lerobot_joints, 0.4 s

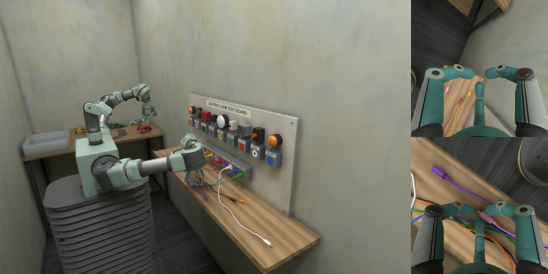R joints 103 33 -101 110 -132 127 118, 462 -211 14, 1 -33 -94, -3 94 -33, 23, tips 0 -20 133, 17 10 133, -16 10 133. L joints 158 57 -129 104 -141 135 40, 435 483 283, 29 51 -81, 40 71 58, 22, tips 0 19 133, 16 -10 133, -17 -9 133. Torso joints 216. Base. Camera 4 -1182 640, 44 84 -31, 88 -48 -4
{"right_j1.pos": 103.0, "right_j2.pos": 33.3, "right_j3.pos": -100.7, "right_j4.pos": 109.9, "right_j5.pos": -131.6, "right_j6.pos": 126.6, "right_j7.pos": 118.3, "right_grip.pos": 16, "right_thumb_x.pos": 0.0, "right_thumb_y.pos": -19.5, "right_thumb_z.pos": 132.7, "right_index_x.pos": 16.7, "right_index_y.pos": 9.9, "right_index_z.pos": 133.1, "right_middle_x.pos": -16.4, "right_middle_y.pos": 9.7, "right_middle_z.pos": 132.7, "left_j1.pos": 157.8, "left_j2.pos": 57.4, "left_j3.pos": -129.2, "left_j4.pos": 104.1, "left_j5.pos": -141.0, "left_j6.pos": 134.6, "left_j7.pos": 39.8, "left_grip.pos": 16, "left_thumb_x.pos": 0.0, "left_thumb_y.pos": 19.3, "left_thumb_z.pos": 132.9, "left_index_x.pos": 16.1, "left_index_y.pos": -9.6, "left_index_z.pos": 132.9, "left_middle_x.pos": -16.8, "left_middle_y.pos": -9.3, "left_middle_z.pos": 132.6, "t1.pos": 215.9, "forward.pos": 0.0, "left.pos": 0.0, "turn_left.pos": 0.0}

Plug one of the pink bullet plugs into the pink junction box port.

{"right_j1.pos": 102.3, "right_j2.pos": 32.7, "right_j3.pos": -100.4, "right_j4.pos": 111.6, "right_j5.pos": -131.9, "right_j6.pos": 127.0, "right_j7.pos": 120.5, "right_grip.pos": 16, "right_thumb_x.pos": 0.0, "right_thumb_y.pos": -19.6, "right_thumb_z.pos": 132.8, "right_index_x.pos": 16.6, "right_index_y.pos": 9.8, "right_index_z.pos": 133.1, "right_middle_x.pos": -16.6, "right_middle_y.pos": 9.7, "right_middle_z.pos": 132.7, "left_j1.pos": 157.8, "left_j2.pos": 57.3, "left_j3.pos": -129.2, "left_j4.pos": 104.1, "left_j5.pos": -141.0, "left_j6.pos": 134.6, "left_j7.pos": 39.8, "left_grip.pos": 16, "left_thumb_x.pos": 0.0, "left_thumb_y.pos": 19.2, "left_thumb_z.pos": 132.9, "left_index_x.pos": 16.0, "left_index_y.pos": -9.6, "left_index_z.pos": 133.0, "left_middle_x.pos": -16.6, "left_middle_y.pos": -9.7, "left_middle_z.pos": 132.7, "t1.pos": 216.0, "forward.pos": 0.1, "left.pos": 0.0, "turn_left.pos": 0.0}
